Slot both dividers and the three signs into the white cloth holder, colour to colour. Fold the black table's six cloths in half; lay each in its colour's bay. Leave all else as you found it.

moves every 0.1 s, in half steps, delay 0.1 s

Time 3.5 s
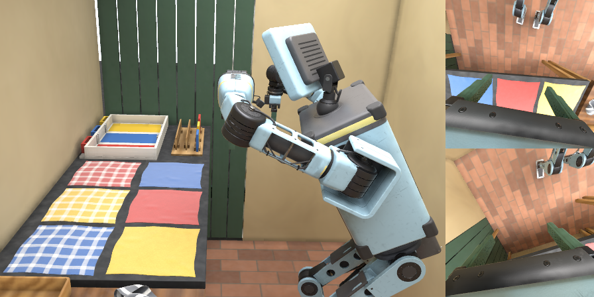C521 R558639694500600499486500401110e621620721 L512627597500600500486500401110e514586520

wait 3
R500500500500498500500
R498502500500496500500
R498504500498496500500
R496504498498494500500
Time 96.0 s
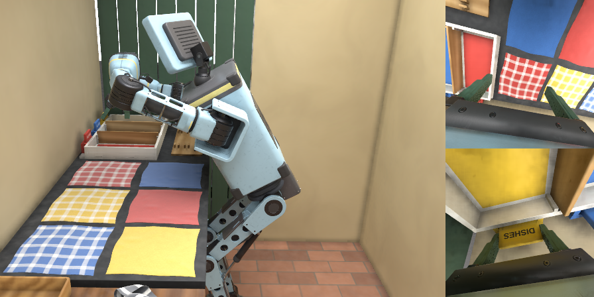C521 R343673812446584499499498400079e447634798 L406627675500600500500500400110e419586600

hold
hold
hold
hold
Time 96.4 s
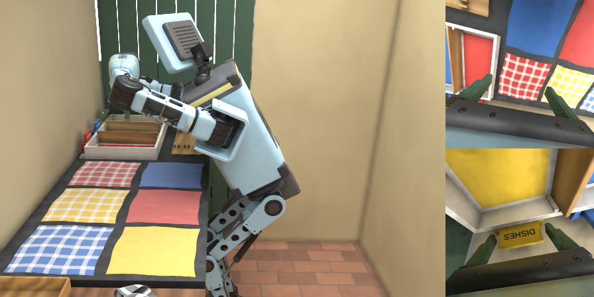C521 R343674812447585499499498400101e447634797 L406627676500600500500500400110e419586600

hold
hold
R504490500498500500460 L496504496
R508478501498500502500 L493508491
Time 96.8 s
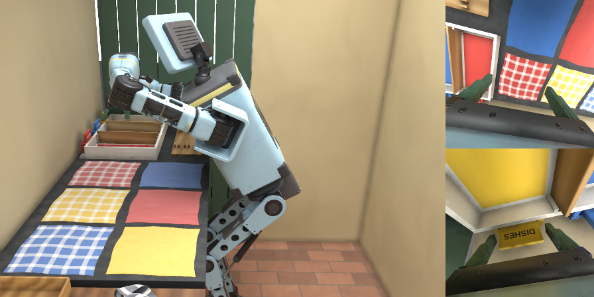C521 R343674812447585499499498400101e447634797 L406627676500600500500500400110e419586600

R512468501500500502500 L489512485
R516464501500500500484 L487516481500500500496
R520458501 L485518479
R524456500500500498514 L485516479500500500497
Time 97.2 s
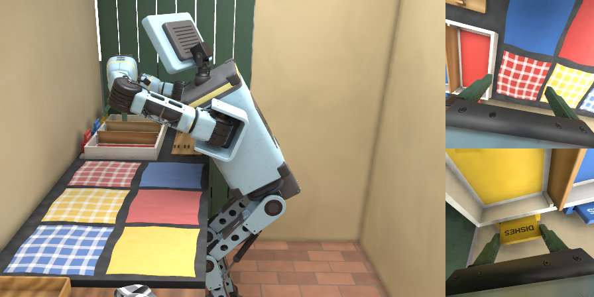C521 R345668812446584499499498400079e449633799 L403630673500600500500500400108e418588597

R524460496500500498500 L484518477
R523466488500500498506 L482520475500500500497
R526474468500498496500 L478522474500496500500
R534478448500496494497 L476524472500494500497
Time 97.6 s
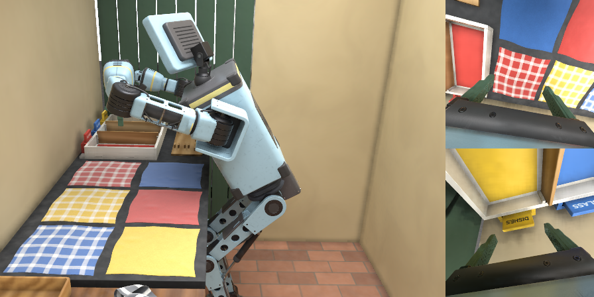C521 R350659811446584499499498400099e453630802 L400634668500600500500500400102e418591593

R539488431501494490500 L478524472500492500500
R542496419501494490500 L480522473500492500497
R542502415501494490500 L478524472500490500500
R542502415501494490495e508494505 L478524472500490500497
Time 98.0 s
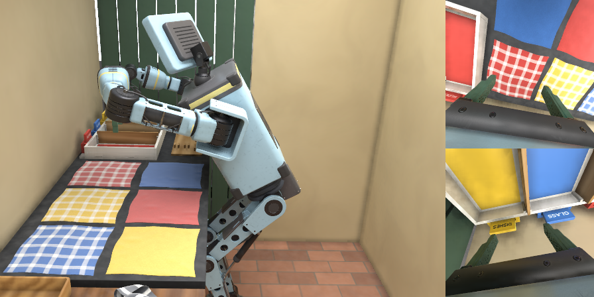C521 R357655797451587498503499400096e457629805 L395639662500600500506500400096e418594588

R540502415501494490500 L476524472500492500500
R540500415499494490497 L476524470500492502497
R542500413499494490500 L478526470500490500500
R542500413501494492497 L478524472500490500497
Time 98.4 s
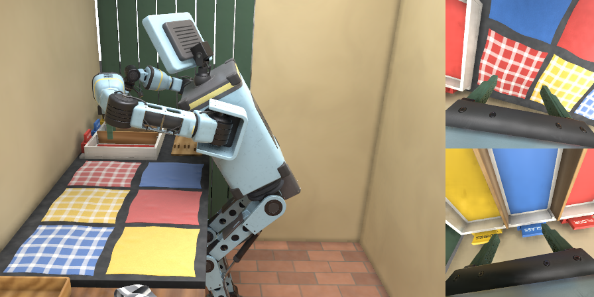C521 R366655778457590496507499400088e458629805 L390644655500600500513500401090e418598583

R540500415501494492500 L476524472500492500500
R540500415501496490500 L476524472500492500497
R540500415501494490500e469502482 L478524472500490500500
R540500417501494490495e467502480 L478524470500490500497
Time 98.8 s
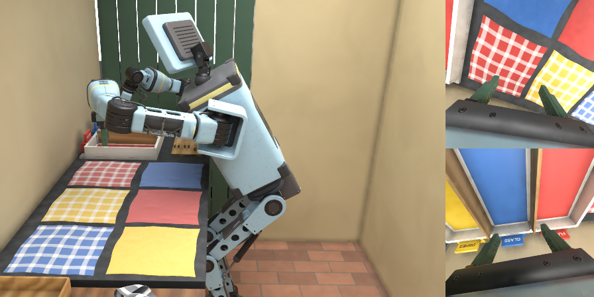C521 R375655759463593496510499401085e453630803 L385650649500600501519501402084e418601579

R540498417501494490500e462502475 L478524470500492500500
R540500415501494490497 L476524472500492500497e503508488
R540500415501494490500 L476524470500490502500e505506484
R540500417501496490497 L478522472500490502497
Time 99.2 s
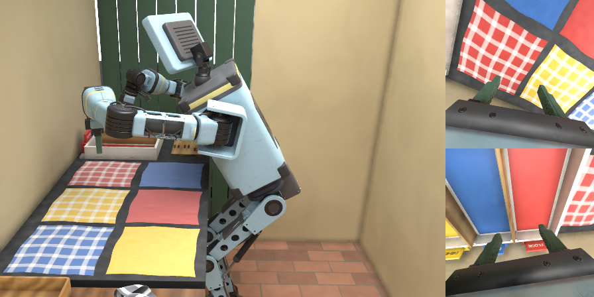C521 R383655740470595495515499401077e445630797 L380655643500600501526501403078e419604576

R542498417503496492500e451494456 L478526472500492500500
R540498417503494492497e453474459 L478522472500492500497
R540500417501494490500e455462459 L480522475500492500500
R540502417501494490497e455466455 L482522477500490500497
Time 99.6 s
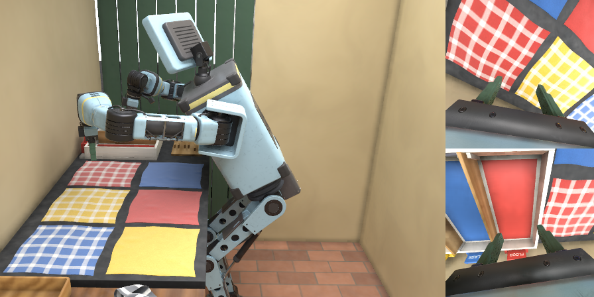C521 R392655721476597495518500402071e435629788 L375660637500600501533501405072e420606573

R538502416501494490500e454468445 L482520477500490500500
R534504414501494490500e454470439 L482518477500492500497
R528508414501494492500e456484435 L482518477500492500500
R522512415501494492495e459498429 L483520479500492500497
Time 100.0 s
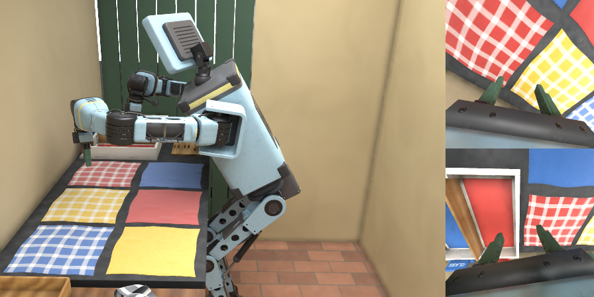C521 R400655702484599495522499403068e425621777 L370664632500600501539501408066e420609572

R514514419501494492500 L481520479
R507518422500492494497 L481518479500500502497
R503522424502492496500 L483516479
R499522424502492496500 L487516481500500500500
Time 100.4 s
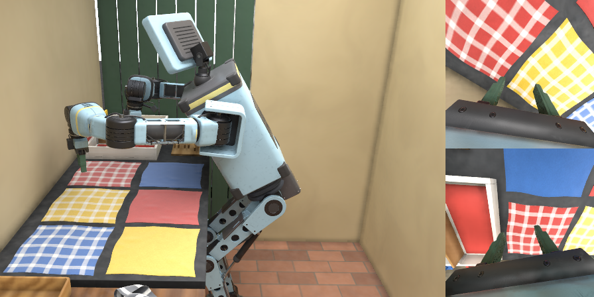C521 R403658684490599495527498404060e417622760 L366669627500600501542501409060e420611570

R497524426500492494500 L487514483
R495526425500492494495 L489512487500500500495
R493526425502494496500 L491510489
R493526425502494496500e493502427 L489510487
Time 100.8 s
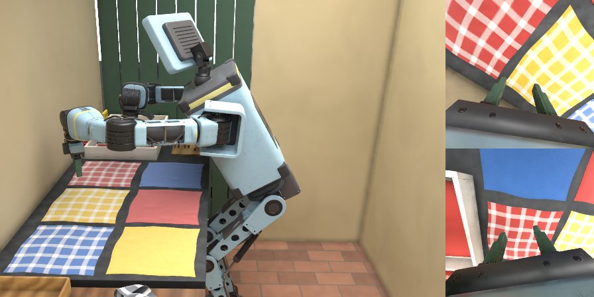C521 R402664668494600496533498406055e413624744 L364672623500600501542501409055e420613570

R495526425500492496500 L489510487
R495524427500492496496 L491510489500500500496
R495522433500494496500 L493510489
R494518443500494498500 L493508489
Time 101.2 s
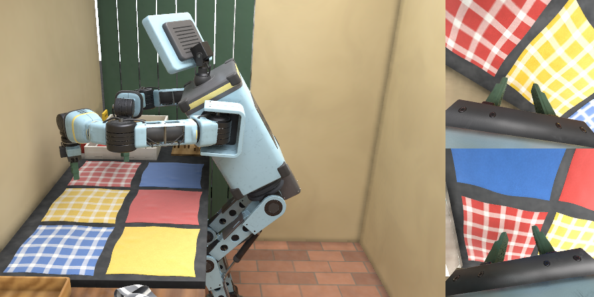C521 R401670651498600497538498407051e412625727 L361674621500600501542501409051e420614570

R495514460500496498500 L495506492
R498510474 L496504496
R499506486500498500500
hold
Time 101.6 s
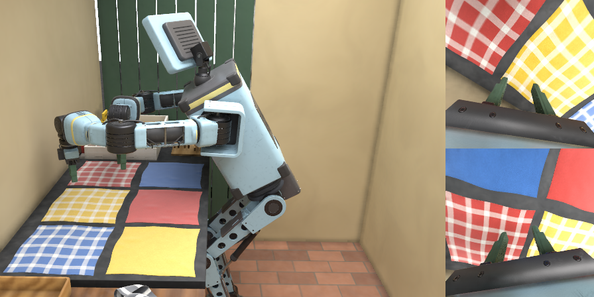C521 R400673642501600498540498408051e413627717 L360675619500600501542501409051e420615570

hold
hold
B499501496
B497505486
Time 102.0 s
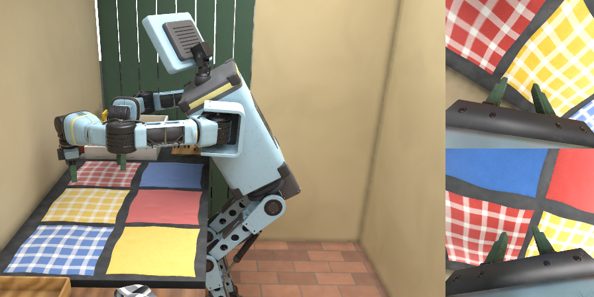C521 R400673641500600498541498409051e413627717 L360675619500600501542501409051e420615570

B495511471
B492517457
B490522445
B489525436
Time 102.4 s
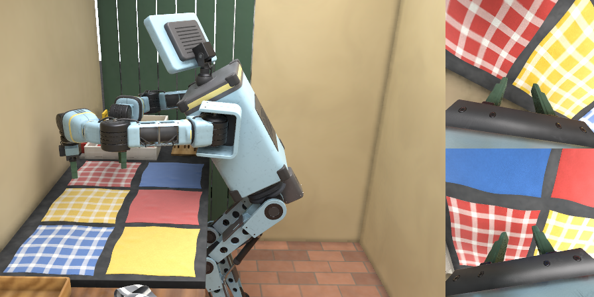C521 R401673647500600498532498405051e419627720 L358675629500600501533501405051e415615573

B488527431
R500500500 B487528429
B488527431
B489524437
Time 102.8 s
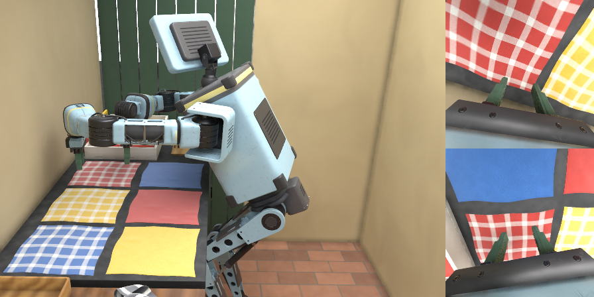C521 R404673659500600498511498401051e437627727 L359675651500600501512501401051e402615584

B491520447
B493516458
B495511472
B498505487
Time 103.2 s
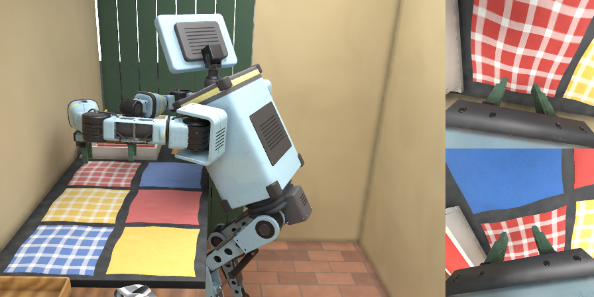C521 R407673667499600498496498400051e452627729 L362675666500600501497501400051e394615594

hold
hold
hold
hold
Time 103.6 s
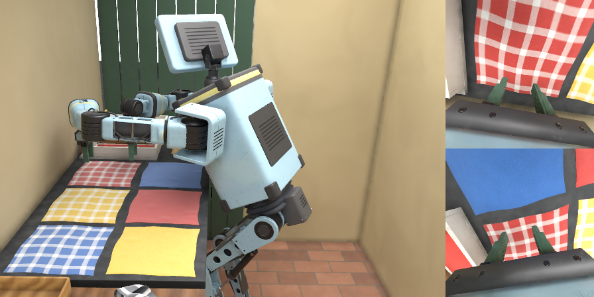C521 R407673668499600498495498400051e453627729 L362675667500600501496501400051e392615596

R498506498 L496504498
R494514498 L492510499
R488522495500500498500 L488518499
R487528491 L486522497
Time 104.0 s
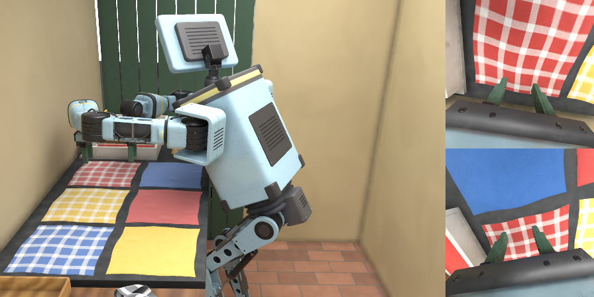C521 R407675668500600498495498400051e453627729 L361677667500600501496501400051e393615596

R485532489502500498500 L484524495
R485532491502500498500 L482522497502500502500
R486530493500500498500 L484522499
R488530493500500498500 L488524499
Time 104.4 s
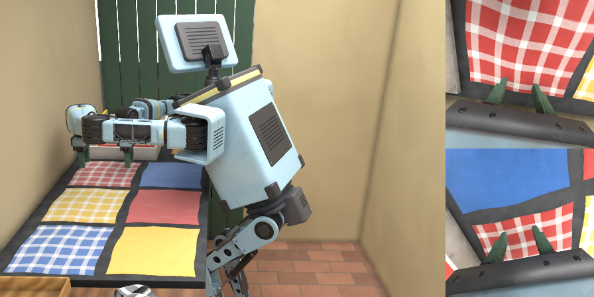C521 R404682666502600499495499400051e453630724 L357682666499600502496502400051e392618597

R492526495 L492524499
R496522498 L494520500
R498518500 L496518500
R500516500 L500516500
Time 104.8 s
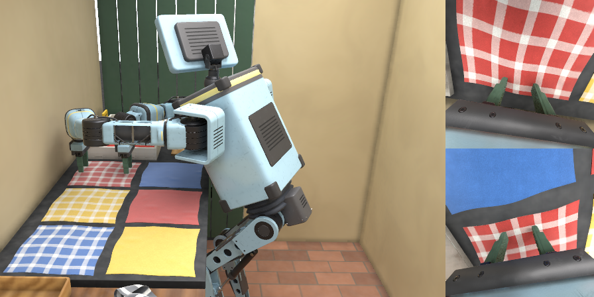C521 R402688665503600499495499400051e452633722 L355687666499600502496502400051e393621598

R500510500 L500510500
R500506500 L500506500
R500504500
hold
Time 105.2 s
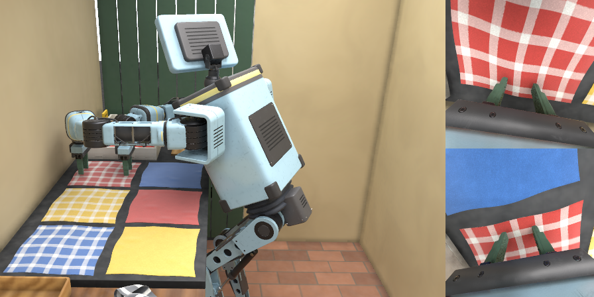C521 R402690665503600499495499400051e453634721 L355689666499600502496502400051e393622598

L500500500
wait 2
R500506498 L500506498
R500510498 L500510496
R500510498 L500512498
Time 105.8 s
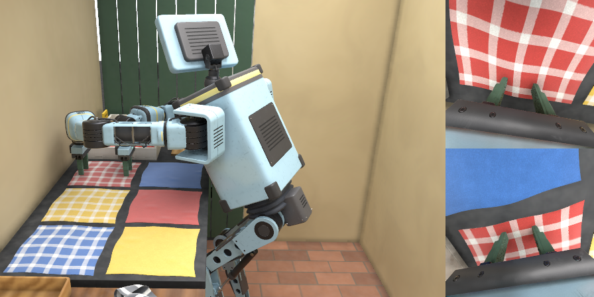C521 R402691665503600499495499400051e453635721 L355690666499600502496502400051e393622598

R500506500 L500508500
R500508500500500500497 L500510498
hold
L500508498502500498497
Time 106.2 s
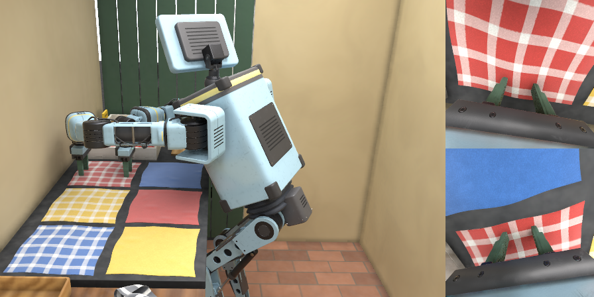C521 R402691664502600499495499400048e453636721 L355690666499600502496502400050e393623598

R500506502
hold
L500510502500500500500
hold
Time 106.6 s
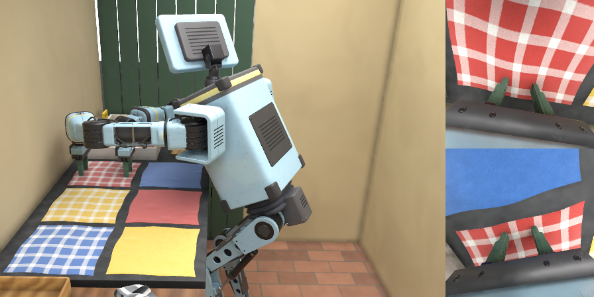C521 R402691664502600499495499400048e453636721 L355690665499600502496502400048e393623598

hold
hold
R500506502500500498500 L500508502
R500506502498500498500 L500508502500500500500
hold
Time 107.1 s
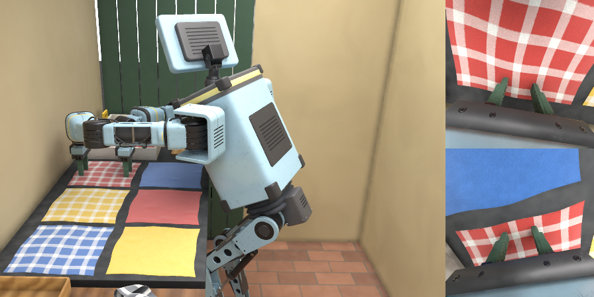C521 R402691664503600498495498400048e453636721 L355690665499600501496501400048e393623598

hold
R500508502
hold
hold
R500506502500500500495 L500508502500500498494
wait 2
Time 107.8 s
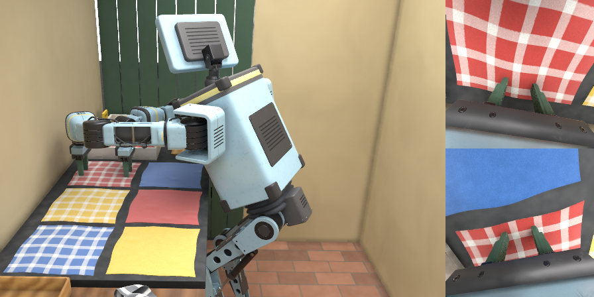C521 R402691665503600498495498400044e453636721 L355690665499600501496501400046e393623598

hold
R500506500500500500494 L500510500500500500495
hold
L500508500
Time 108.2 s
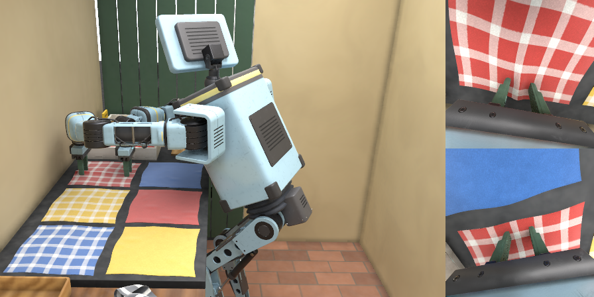C521 R402691665502600498495498400038e453636721 L355690666499600501496501400038e393623598

hold
R500508500500500500495 L500508500500500500495
hold
R500506502
